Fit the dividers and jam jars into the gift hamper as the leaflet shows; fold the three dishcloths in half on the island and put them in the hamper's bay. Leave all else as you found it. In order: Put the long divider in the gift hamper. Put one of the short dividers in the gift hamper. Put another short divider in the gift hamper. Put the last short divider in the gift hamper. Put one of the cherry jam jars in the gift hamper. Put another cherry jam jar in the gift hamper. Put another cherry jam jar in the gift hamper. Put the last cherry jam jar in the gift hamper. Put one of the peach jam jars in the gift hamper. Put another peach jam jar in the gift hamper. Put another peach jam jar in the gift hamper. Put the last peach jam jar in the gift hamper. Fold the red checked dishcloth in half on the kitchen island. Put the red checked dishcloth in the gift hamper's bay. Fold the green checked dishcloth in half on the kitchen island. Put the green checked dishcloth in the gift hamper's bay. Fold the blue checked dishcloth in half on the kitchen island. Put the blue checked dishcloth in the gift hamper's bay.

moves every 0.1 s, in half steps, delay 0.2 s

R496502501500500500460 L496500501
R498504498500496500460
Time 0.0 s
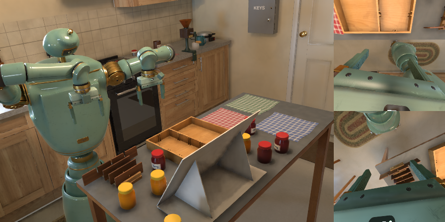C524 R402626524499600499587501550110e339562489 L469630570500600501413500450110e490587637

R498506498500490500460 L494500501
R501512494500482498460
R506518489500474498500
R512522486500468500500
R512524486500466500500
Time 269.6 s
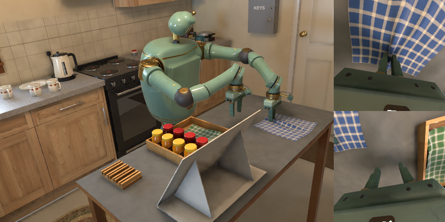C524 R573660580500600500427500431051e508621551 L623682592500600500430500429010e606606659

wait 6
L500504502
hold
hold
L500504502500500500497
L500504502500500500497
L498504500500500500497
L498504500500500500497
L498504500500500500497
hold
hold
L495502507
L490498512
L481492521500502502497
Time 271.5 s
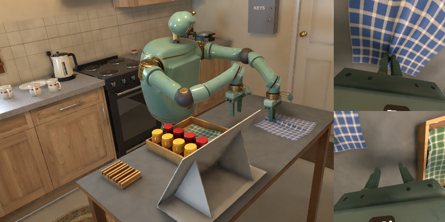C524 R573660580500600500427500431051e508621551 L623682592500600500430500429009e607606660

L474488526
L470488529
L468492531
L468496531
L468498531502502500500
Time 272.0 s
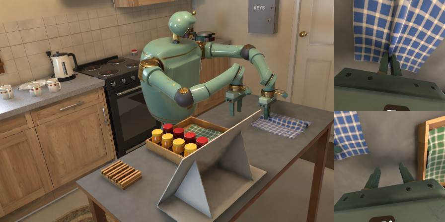C524 R573660580500600500427500431051e508621551 L617680599500600500429500429009e612601667

L468498531
L466500531
L467500533
L466498531
L466498531
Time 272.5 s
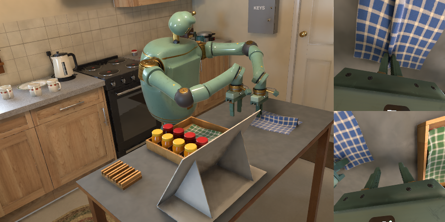C524 R573660580500600500427500431051e508621551 L608679608500600500429500430009e615598674

L466500531e505484517
L468500531
L468498531
L466500531
L468500531500502500500
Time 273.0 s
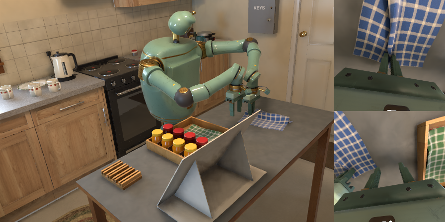C524 R573660580500600500427500431051e508621551 L600679615500600500429500430009e617595679

L466500531
L468500531
L466502531
L468502531
L468500531
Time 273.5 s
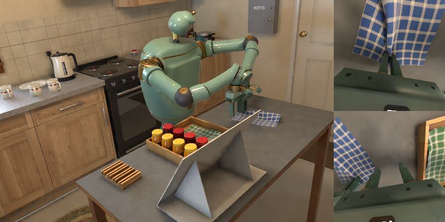C524 R573660580500600500427500431051e508621551 L591680624500600500428500430009e618593683

L466500531
L466502531
L466502531
L468502531502502502500
L469502533
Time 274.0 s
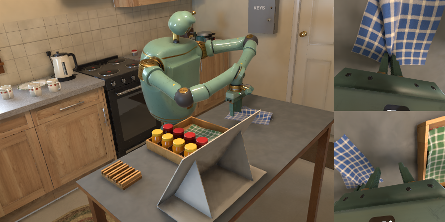C524 R573660580500600500427500431051e508621551 L582680632500600500428500430009e618592686

L468502531
L468500529
L475500524
L482500517500500500500
L491500509
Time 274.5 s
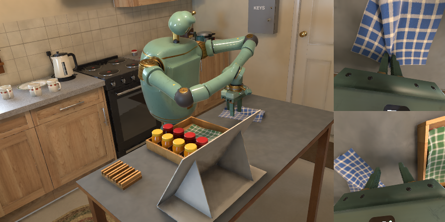C524 R573660580500600500427500431051e508621551 L576680639500600500428500431009e619591687

L496500503
hold
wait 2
L496500499 B500502500
L491500493 B501505500
L488500490 B501508500
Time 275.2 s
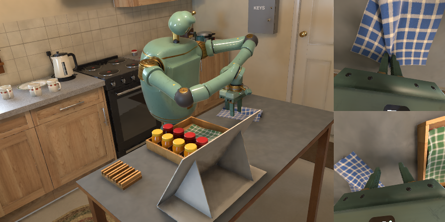C524 R573660580500600500427500431051e508621552 L574680640500600501428500431009e619591686

L484500486 B501510500
L479498483 B501512500
L479498479 B502514500
L479498481 B502515500
L479500483 B502514500
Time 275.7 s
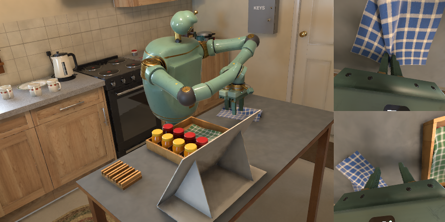C524 R578660584500600500427500431051e512621555 L574680640500600501428500431009e621591684

L481500485 B501512500
L481500485 B501510500
L486498490 B501508500
L493498495
hold
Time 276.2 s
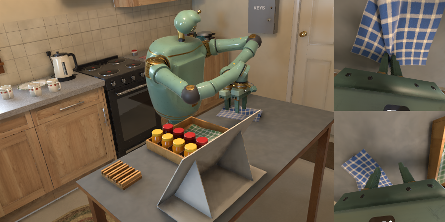C524 R582660588500600500427500431051e517621559 L574680640500600501428500431009e623591681

hold
R507500507500496500493
R519500517500492500500
R532502527500488500500
R542502534500484500494
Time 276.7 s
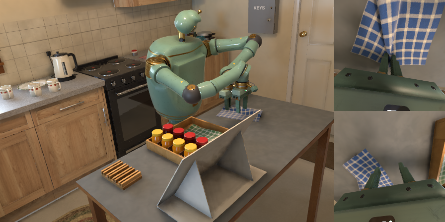C524 R584660590500600500429500429044e519621561 L574680640500600501428500431009e623591681

R546504540500482500500
R549504541500482498500
R549504541500480498500
R547504541500480498500
R545506542498482498500
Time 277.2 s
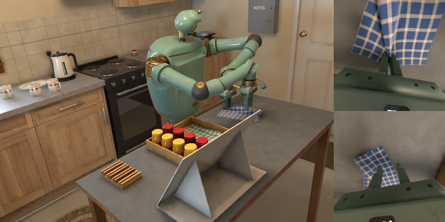C524 R596662599499600501441500419038e530621572 L574680640500600501428500431009e623591681

R543508544498482498500
R537512547500482498500
R532518548500484498500
R528522550500484498500
R526522549500484498500
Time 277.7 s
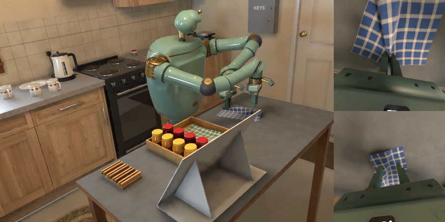C524 R607665610499600500455500411038e540622586 L574680640500600501428500431009e623591681

R518518540500488498500
R512512526500492498500
R506504513
R503500506
hold
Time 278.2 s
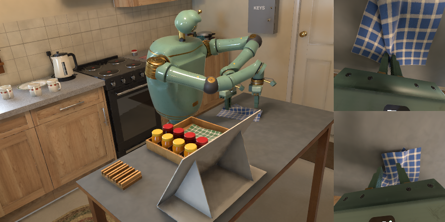C524 R611669619500600500464500407038e544624595 L574680640500600500428500431009e623591681

hold
R500504500
R500510502
R503516504
R505522505
R505526505
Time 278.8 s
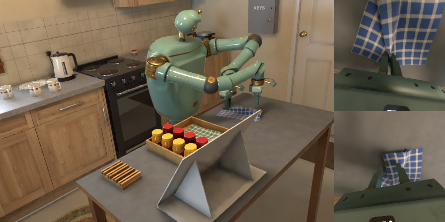C524 R612670619500600500464500407038e544624596 L574680640500600500428500431009e623591682

R505526503
R502526500
R500526500
R500520500
R500512502
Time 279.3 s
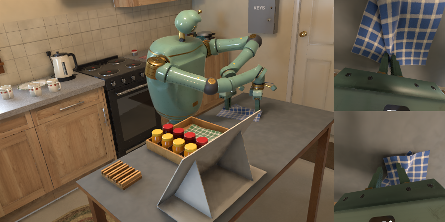C524 R613677620500600500464500407038e544627599 L574680640500600500428500431009e623591682

hold
R498502500
hold
hold
R500500500500500500497
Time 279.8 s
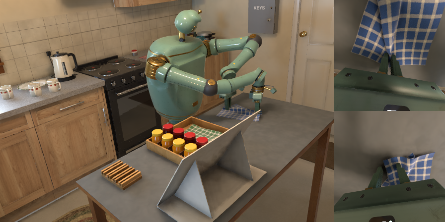C524 R613680620500600500464500407038e544628599 L574680640500600500428500431009e623591682

hold
hold
R498500502500500500497
hold
R498500502502500500497
hold
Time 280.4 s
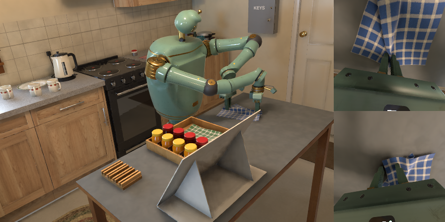C524 R613680620500600500464500407032e544628599 L574680640500600500428500431009e623591681

R500500500500500500497
hold
R500500500500500500497
hold
R498500500500500500497
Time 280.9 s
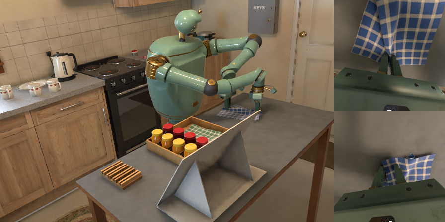C524 R613680620500600500464500407024e544628599 L574680640500600500428500431009e623591682

hold
R500500502500500500497
hold
R500500500500500500497
hold
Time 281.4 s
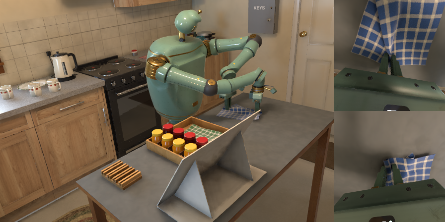C524 R613680620500600500464500407018e544628599 L574680640500600500428500431009e623591682

R498500500500500498497
hold
R500500500500500500497
hold
hold
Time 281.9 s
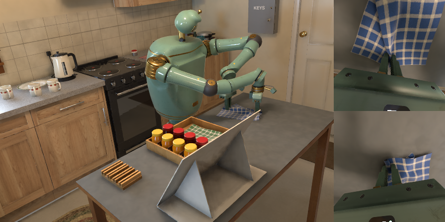C524 R613680620500600500464500407010e544628599 L574680640500600500428500431009e623591682

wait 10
R498500502502500500496
R498500502500500500504
hold
hold
hold
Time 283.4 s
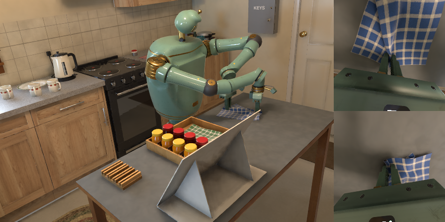C524 R613680620500600500464500407010e544628599 L574680640500600500428500431009e623591681

hold
R500500500502500500504
hold
hold
hold
R498492498 L498494500
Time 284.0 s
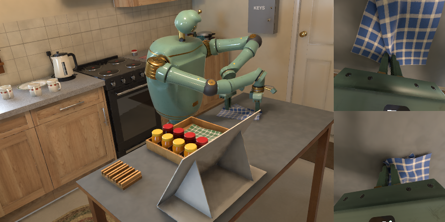C524 R613680620500600500464500407009e544628599 L574680640500600500428500431009e623591682

R495484497500504500500 L498488500500498500500
R493472493498506500500 L498478500500496500500
R491464493498508500500 L496470501500496500500
R491460491500510500500 L496466501500496500500
R488460490500510500500 L496466501500494500500
R486462488500512500500 L495464497
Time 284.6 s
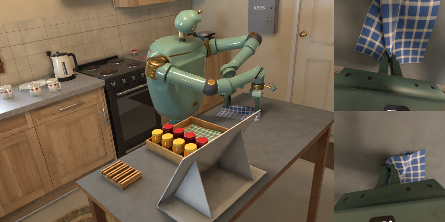C524 R612674619500600500459500409009e543626595 L574675640499600500429500429009e622586682

R486464486500510500500 L493464495500498498500
R483466482500510502500 L491466495
R483466480500510502500 L489468494500498500500
R481468481500512500500 L489468492
R481470479500512500500 L489468492
